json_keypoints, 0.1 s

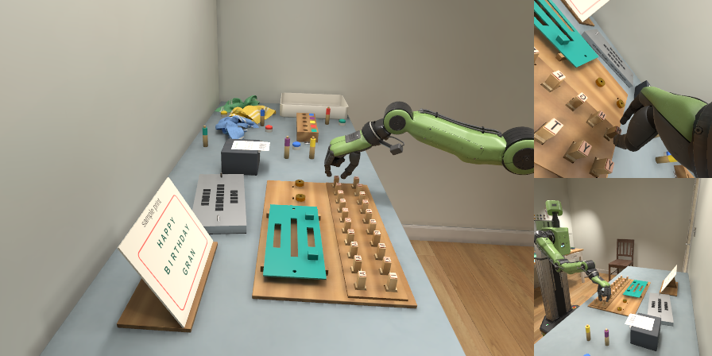R 770 -269 54, 15 -28 -95, 98 14 12, 12, tips 15 27 125, 15 66 126, 6 43 75, -10 40 66. Base. Camera 773 704 482, 18 -89 -42, -98 -21 3
{"arm": {"points": [751.5, -235.8, 168.1, 753.9, -271.8, 52.5, 785.9, -267.1, 56.3], "thumb": [14.7, 27.3, 124.5], "index": [15.1, 66.1, 125.8], "middle": [6.2, 43.5, 74.5], "ring": [-9.9, 40.4, 66.0]}, "base": [0.0, 0.0, 0.000]}

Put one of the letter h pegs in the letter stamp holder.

{"arm": {"points": [750.9, -235.4, 156.0, 753.1, -271.4, 40.4, 785.3, -266.6, 44.1], "thumb": [14.8, 27.6, 124.6], "index": [15.0, 66.5, 125.8], "middle": [6.2, 43.3, 74.7], "ring": [-9.9, 40.5, 66.5]}, "base": [-0.3, 0.0, 0.000]}
